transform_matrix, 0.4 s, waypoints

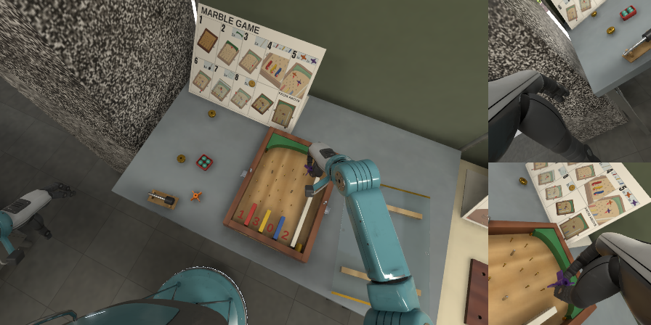R 440 -445 129, 0 0 -100, 100 5 0, 3, tips 16 33 124, 16 58 125, 7 44 65. L 371 241 127, 0 0 -100, -95 32 0, 96, tips 15 12 123, 21 -106 124, 4 -106 125. Base. Camera 182 -222 808, 39 -5 -92, -9 -100 1
right matrix: -0.048 0.999 -0.004 0.440 0.999 0.048 0.004 -0.445 0.004 -0.004 -1.000 0.129; gripper: 0.003; thumb: 0.016 0.033 0.124; index: 0.016 0.058 0.125; middle: 0.007 0.044 0.065
left matrix: -0.320 -0.947 0.000 0.371 -0.947 0.320 -0.002 0.241 0.002 0.000 -1.000 0.127; gripper: 0.096; thumb: 0.015 0.012 0.123; index: 0.021 -0.106 0.124; middle: 0.004 -0.106 0.125
base: 0.000 0.000 0.000

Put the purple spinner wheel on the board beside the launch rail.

right matrix: -0.148 0.989 -0.004 0.415 0.989 0.148 0.003 -0.413 0.003 -0.004 -1.000 0.119; gripper: 0.000; thumb: 0.016 0.038 0.123; index: 0.017 0.053 0.124
